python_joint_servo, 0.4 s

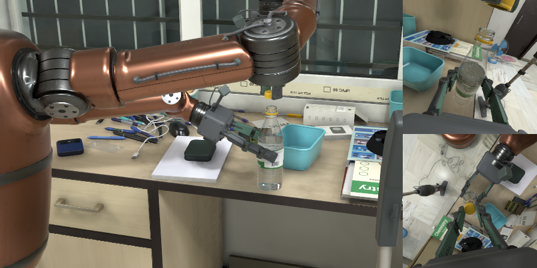R joints 56 93 -30 81 -85 105 -135, 544 -536 261, 0 0 -100, 64 77 0, 30. L joints 77 -21 -50 47 71 -33 148, 545 -537 103, 2 -92 -39, -100 -2 0, 60. Torso joints 250. Camera -842 -819 713, 88 29 -37, 31 -95 -3
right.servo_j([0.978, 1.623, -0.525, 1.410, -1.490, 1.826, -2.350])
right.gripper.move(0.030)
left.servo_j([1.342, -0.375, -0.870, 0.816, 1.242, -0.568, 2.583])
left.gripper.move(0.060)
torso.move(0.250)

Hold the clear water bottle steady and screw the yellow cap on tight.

right.servo_j([0.951, 1.619, -0.529, 1.415, -1.494, 1.796, -2.351])
right.gripper.move(0.021)
left.servo_j([1.341, -0.374, -0.870, 0.818, 1.241, -0.568, 2.584])
left.gripper.move(0.054)
